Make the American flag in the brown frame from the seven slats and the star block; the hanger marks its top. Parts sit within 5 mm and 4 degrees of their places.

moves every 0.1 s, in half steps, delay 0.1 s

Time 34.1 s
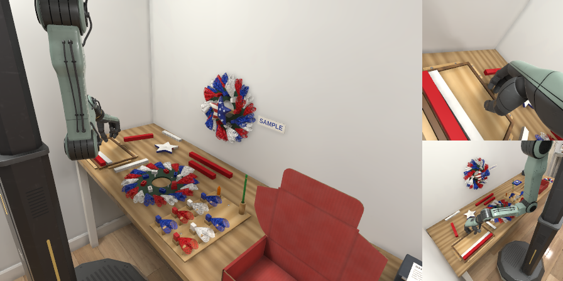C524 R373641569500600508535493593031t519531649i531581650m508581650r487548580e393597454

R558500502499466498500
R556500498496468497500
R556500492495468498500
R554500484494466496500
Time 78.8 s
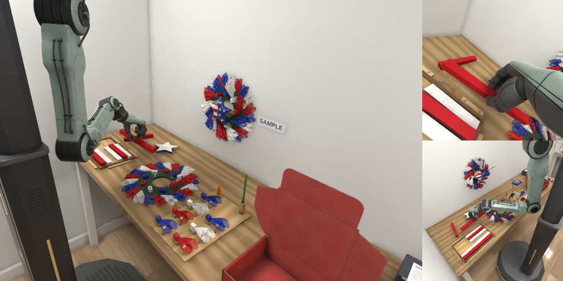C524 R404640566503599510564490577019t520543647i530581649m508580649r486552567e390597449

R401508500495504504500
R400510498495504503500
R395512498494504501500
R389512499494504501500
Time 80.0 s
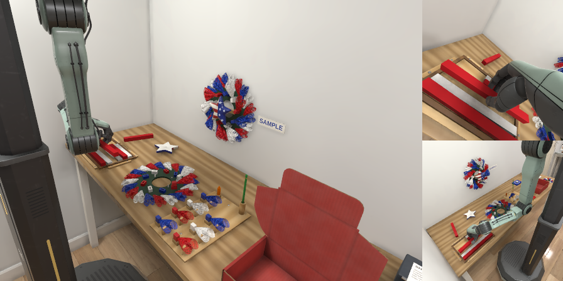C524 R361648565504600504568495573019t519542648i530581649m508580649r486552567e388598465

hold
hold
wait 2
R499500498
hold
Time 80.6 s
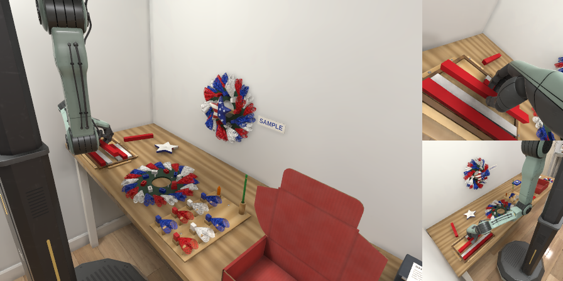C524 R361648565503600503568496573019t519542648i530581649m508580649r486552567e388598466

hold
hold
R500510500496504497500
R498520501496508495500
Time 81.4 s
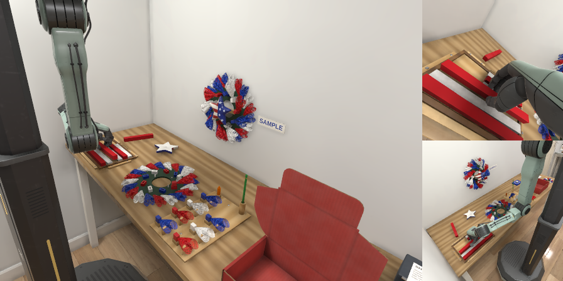C524 R361653565506600500571496570019t519542648i530581649m508580649r486552567e387598468

R496508502
R495504504
R499502503502500504500
R502502499504500505500
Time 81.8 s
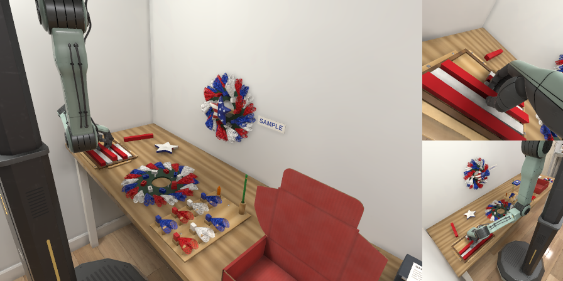C524 R360655565506600500571496570019t519542648i530581649m508580649r486552567e386597469

hold
hold
hold
Rt501511496i500495499m500493498
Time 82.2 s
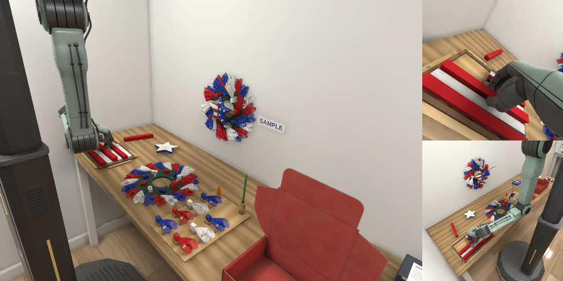C524 R361655565504600502571496570019t519542648i530581649m508580649r486552567e387598468

Rt500504499i500498500m500498500
R500498500t500499500i500501500m500501500
hold
Rt500499500i500501500
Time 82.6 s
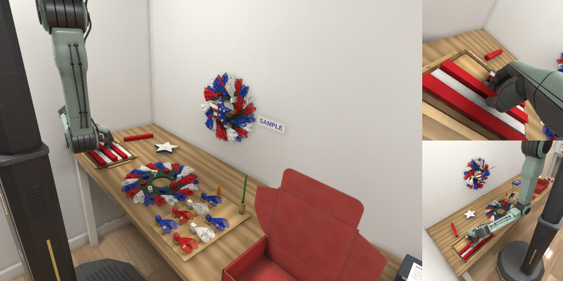C524 R361655565504600502571496570022t519541648i530582649m508582650r486552567e387598468

Ri500501500m500501500
Rt500496500m500501500r500498503
Rt500493500i500501500m499500500r500497507
Rt500493500m500499500r500497508
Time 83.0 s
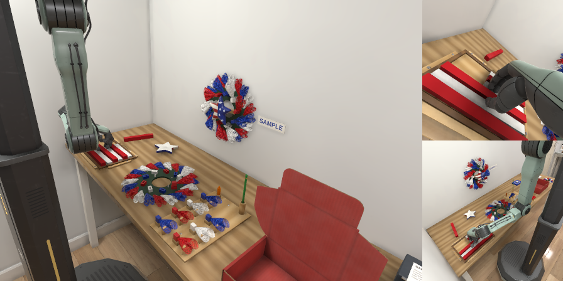C524 R361655565504600502571496570025t519538648i530583649m508582650r487551569e387598468

R500498500m500498500r500499507
R500496500t500495500i500501500m500501500r500500505
R503482501r500500503
R505466506500498500500i500499500
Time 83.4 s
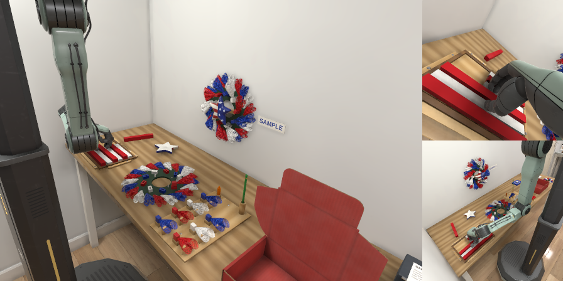C524 R361654565504600502571496570033t519531648i530584649m508582650r487549578e387598468

R517454523501490502500r500500501
R531450538503478501500
R542460551507466501500
R549474557512458503500
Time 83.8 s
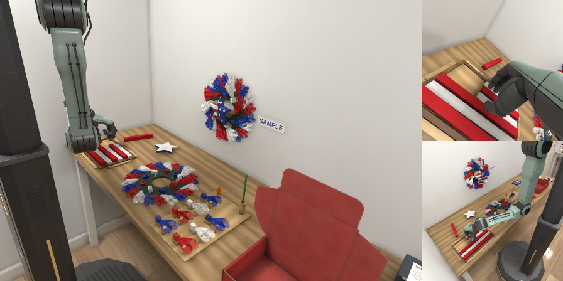C524 R365644572503600504562495578034t519530648i530583649m508583650r487549579e387598467

R548486555519456502500
R542492549524456500500
R538496544524458495500
R537498542523460494500
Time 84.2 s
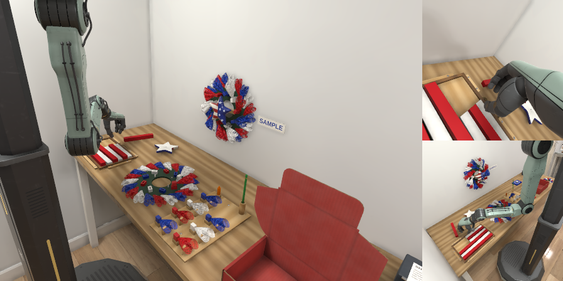C524 R375641584499599517532484593034t519530648i530583649m508583650r487549580e390598462

R532500540518462492500
R530504537511466490500
R530504537507468492500
R528502537504470494500
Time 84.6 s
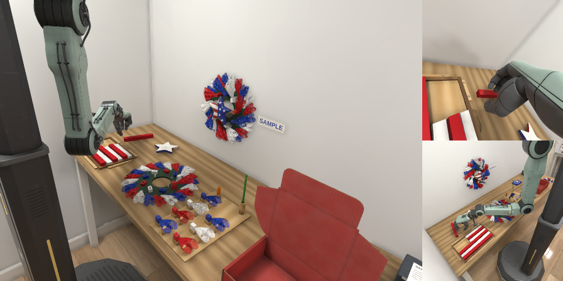C524 R382641594499596527504473596034t519530648i530583649m508583650r487549580e390598462

R528502537499470494500
R531504538499468494500
R536506545498466496500
R540508552496464500500
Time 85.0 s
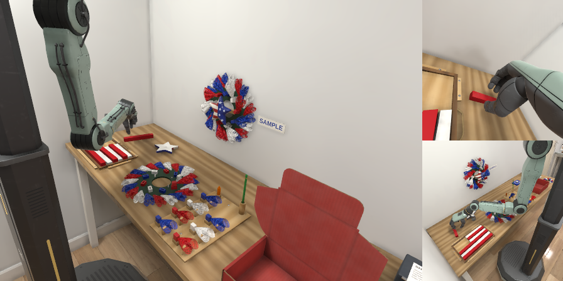C524 R389642602496596527479473594034t519530648i530583649m508583650r487549580e391597472

R540508552496466500500
R537510547496472502500
R530512537499478503500
R519508522500488500500
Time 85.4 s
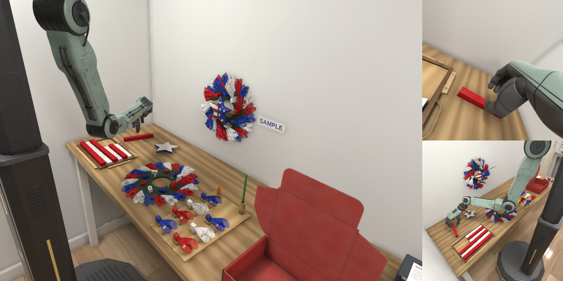C524 R397644613489597522458475587034t519530648i530583649m508583650r487549580e397594491

R508506507500496500500
hold
hold
hold
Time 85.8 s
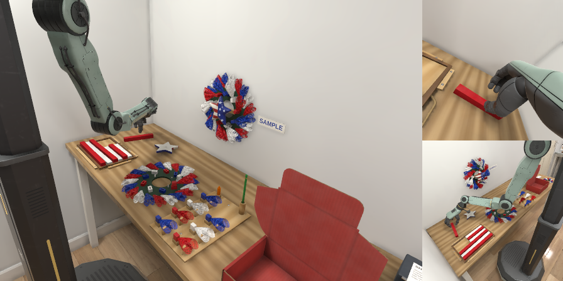C524 R399646615488597522454475585034t519530648i530583649m508583650r487549580e400592497

hold
hold
R500500500
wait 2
R498512505494500496500
R495526509485500492500
R492532512480500490500
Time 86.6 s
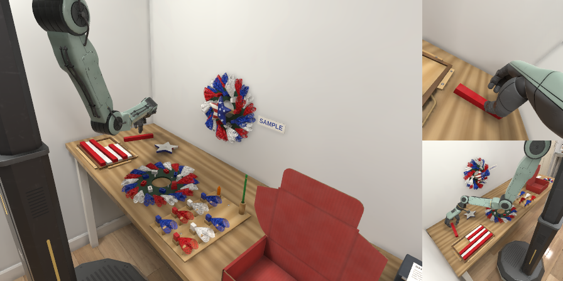C524 R399647615489597520454477586034t519530648i530583649m508583650r487549580e400591498

R491534513480500490500
R493534510485500492500
R498532505490500493500m500499500
R501522502t500504500i500497500m500495500
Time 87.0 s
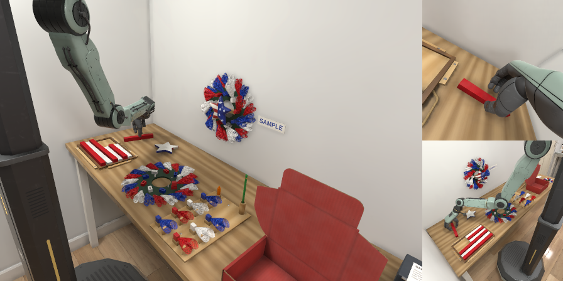C524 R397655617496600506453493588034t519530648i530583649m508583650r487549580e399588506

R500512500t500507500i500494500m500492500
Rt500510500i500491500
Rt500502501i500495501m500495500
R500500500t500497500i500500501m501500500
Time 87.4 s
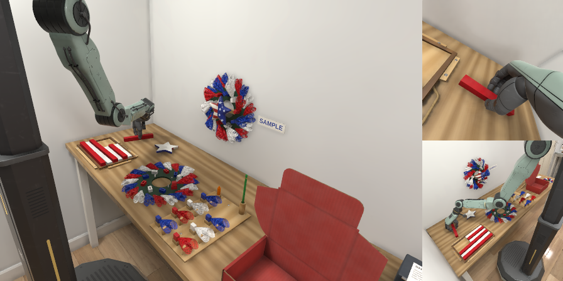C524 R397658617498600504453495588022t519536648i531577649m508576650r487549580e399587508

Rt501505498i500499499m500497498r500500499
Rt502514496i499495498m500494497r500500496
Rt502519495i499493497m499491497
Rt501517495r500500496
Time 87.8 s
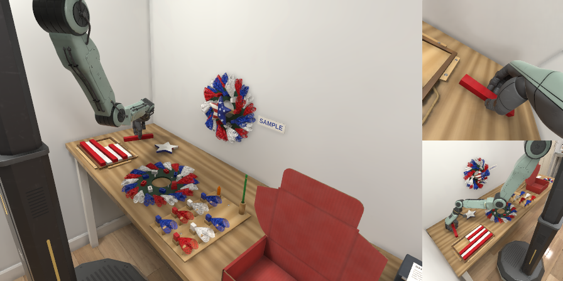C524 R397658617498600504453495588020t520536648i531576650m508575649r487549578e399587508

Ri499492498m499491497r500500497
R500496500r500500497
R501482497r500501497
R499464494500502500500r500501497
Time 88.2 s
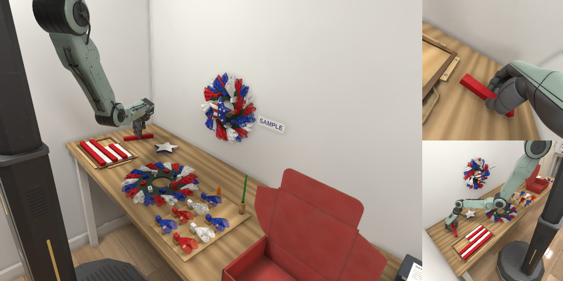C524 R397658617498600504453495588019t520537648i530576650m508575650r487549573e399587508

R498454481500512500500
R496450467503524501500r500501497
R491458453504538500500
R492468444504548500500
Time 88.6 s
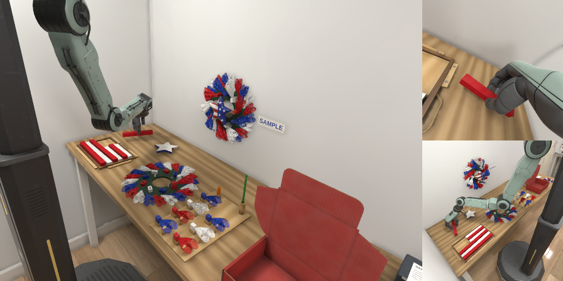C524 R397649613498600506462494592019t520537648i530576650m508575650r487550570e397591500

R494480443505552502500r500501499
R493488446504552503500
R492494451501552502500
R493496452501550502500
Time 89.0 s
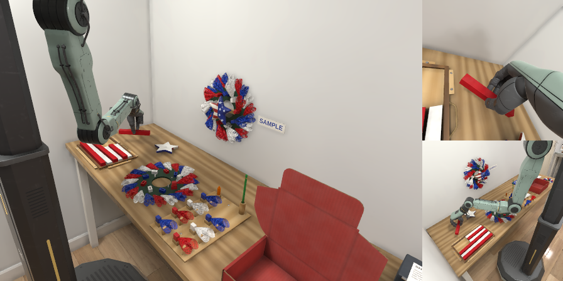C524 R396643601500600510499490600019t519537648i530576650m508575650r486551568e392596481

R492498451499550503500
R492500449496550502500
R493502446495552503500
R492504440494554501500
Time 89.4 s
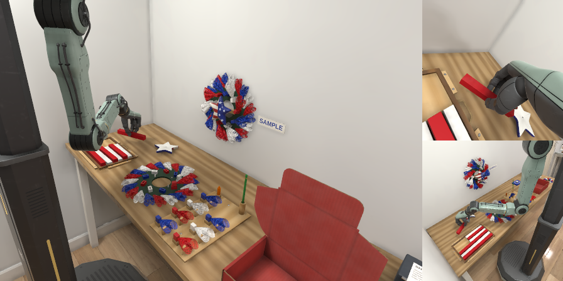C524 R394642590502600509537491592019t519537648i530576650m508575650r486552568e389597470

R491510438493550499500
R493518446493538499500
R494524459496524500500t500516495
R496520478
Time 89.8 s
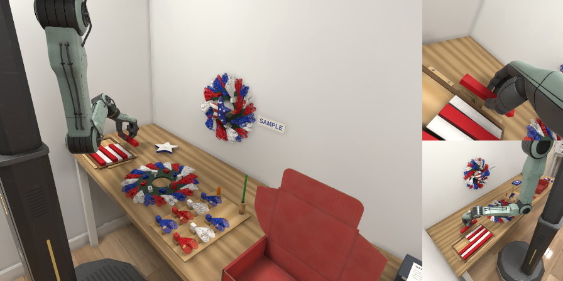C524 R393644577504600505568494573019t519537648i530576650m508575650r486552568e389598465

R498514492
R499508498
R500504500498500501500
R500502500
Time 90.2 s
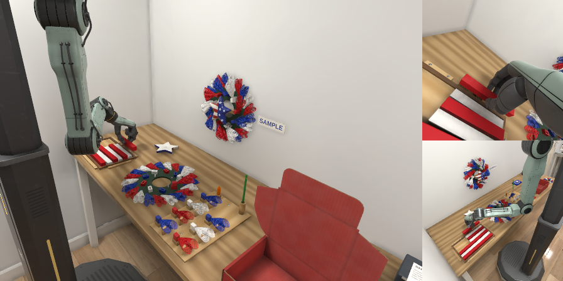C524 R392648574504600504571494570019t519537648i530575650m508575650r486552568e390598463

hold
hold
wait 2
R501514502499500498500
R504528503
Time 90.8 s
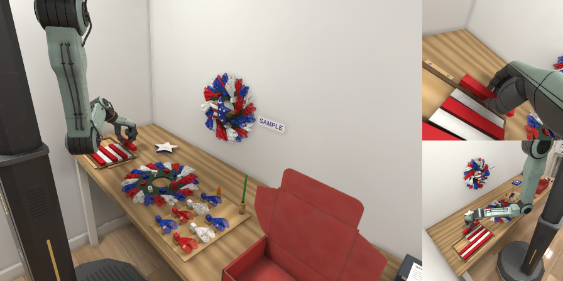C524 R392648574503600504571495570019t519537648i530575650m508575650r486552568e390598464

R502528504501500497500
R500520500
R493510494
R488504488
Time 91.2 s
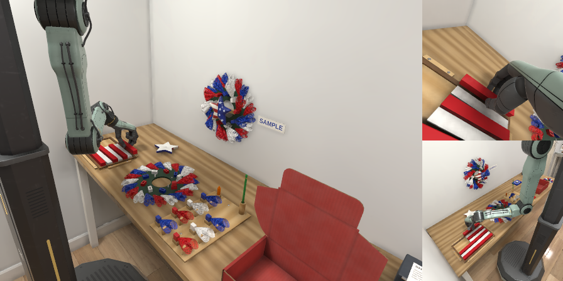C524 R393653575505600503571494570019t519537648i530575650m508575650r486552568e390598464

R487500486
R487500486
R486500489
R486500489
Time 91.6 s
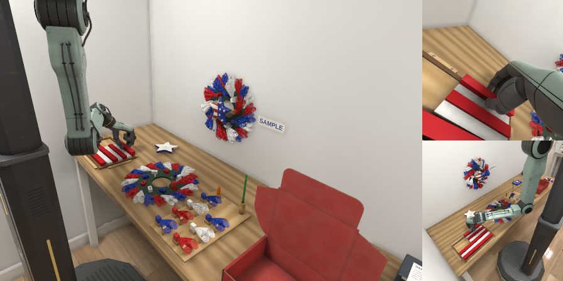C524 R390654572505600504571494570019t519537648i530575650m508575650r486552568e390598462

R489500490
R494500492499500503500
R501506497494500507500
R505510502490500511500
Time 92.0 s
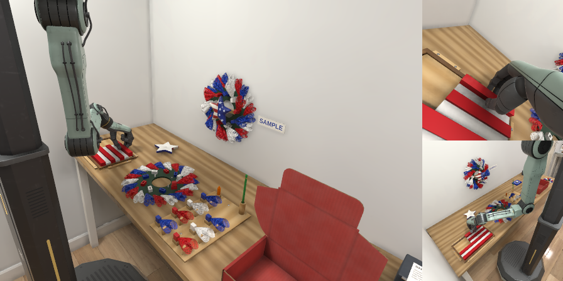C524 R388654570505600504571494570019t519537648i530575650m508575650r486552568e390598461

R507508506488500512500
R507504506488500512500
R505502502493500508500
hold
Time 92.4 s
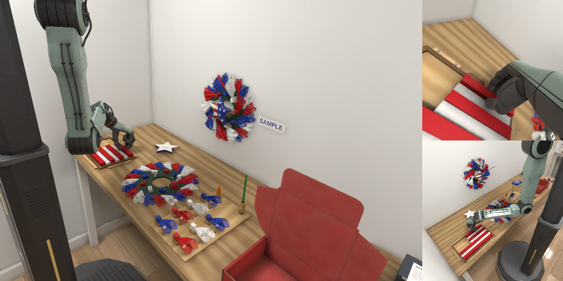C524 R388656570496600495571507570019t519537648i530575650m508575650r486552568e390598464

Rt500516495m500491496
hold
R500500500t500512497i499494498m500493497
Rt500504499i500498499m500498499
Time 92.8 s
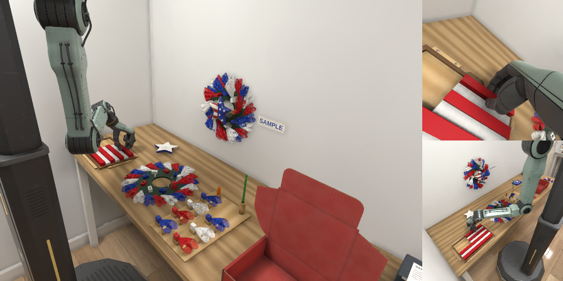C524 R389656570495600494571508570019t519537648i530575650m508575649r486552568e389598465

Rt500499500i500501500m499500500
Rm500501500
Ri500501500m500501500
Rt500500499i500501500m500501500
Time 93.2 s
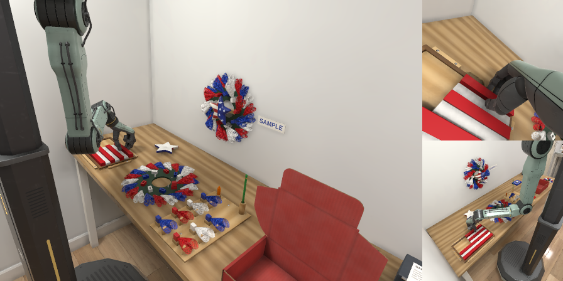C524 R389656570495600494571508570022t519535648i530576650m507576650r486552568e389598465

Rt500498500i500503500m500502500
Rt500498500i500502500
hold
R500498500m500502500r500499502
